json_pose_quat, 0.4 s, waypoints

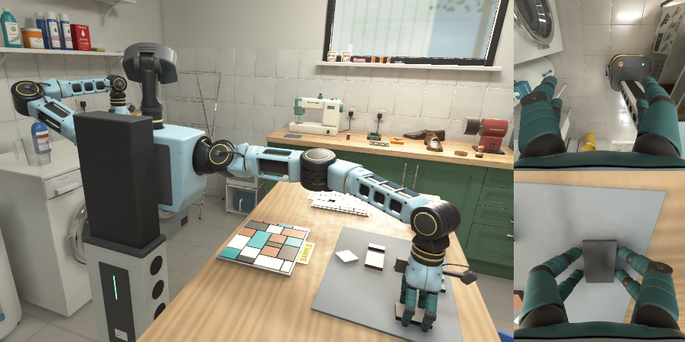R -100 -777 21, 0 0 -100, -100 0 0, 49, tips 19 -32 131, 19 33 131, -19 33 131, -19 -33 131. L 300 349 201, -1 1 -100, 0 -100 -1, 112, tips 19 66 131, 19 -66 131, -19 -66 131, -19 66 131. Base. Camera -748 -644 522, 89 32 -32, 35 -94 3
{"right": {"position": [-0.100, -0.777, 0.021], "rotation": [0.000, 0.707, -0.707, 0.001], "gripper": 0.049, "thumb": [0.019, -0.032, 0.131], "index": [0.019, 0.033, 0.131], "middle": [-0.019, 0.033, 0.131], "ring": [-0.019, -0.033, 0.131]}, "left": {"position": [0.300, 0.349, 0.201], "rotation": [0.004, -1.000, -0.002, 0.003], "gripper": 0.112, "thumb": [0.019, 0.066, 0.131], "index": [0.019, -0.066, 0.131], "middle": [-0.019, -0.066, 0.131], "ring": [-0.019, 0.066, 0.131]}, "base": [0.000, 0.000, 0.000]}

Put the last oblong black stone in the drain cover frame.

{"right": {"position": [-0.100, -0.777, 0.018], "rotation": [0.000, 0.708, -0.707, 0.001], "gripper": 0.028, "thumb": [0.019, -0.023, 0.129], "index": [0.019, 0.020, 0.129], "middle": [-0.019, 0.020, 0.129], "ring": [-0.019, -0.020, 0.129]}, "left": {"position": [0.300, 0.349, 0.200]}}
